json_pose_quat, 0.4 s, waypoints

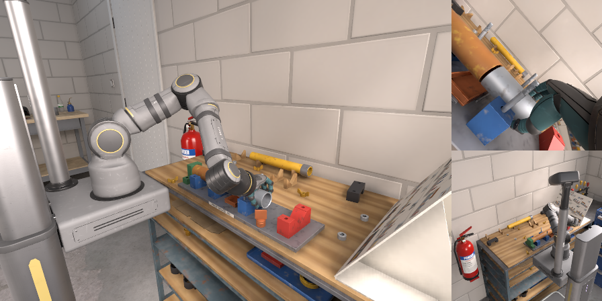R 368 -295 70, 40 4 -92, 91 8 40, 40, tips 13 13 104, 18 65 105, 3 64 105. Base. Camera -130 -712 411, 63 72 -28, 75 -66 -4
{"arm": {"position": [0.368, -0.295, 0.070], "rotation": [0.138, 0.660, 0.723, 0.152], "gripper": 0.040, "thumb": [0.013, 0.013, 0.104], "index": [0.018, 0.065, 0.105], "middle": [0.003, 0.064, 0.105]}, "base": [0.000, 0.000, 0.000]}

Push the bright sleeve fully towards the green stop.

{"arm": {"position": [0.368, -0.295, 0.069], "rotation": [0.137, 0.660, 0.723, 0.152], "gripper": 0.047, "thumb": [0.013, 0.008, 0.105], "index": [0.018, 0.069, 0.105], "middle": [0.003, 0.069, 0.105]}}
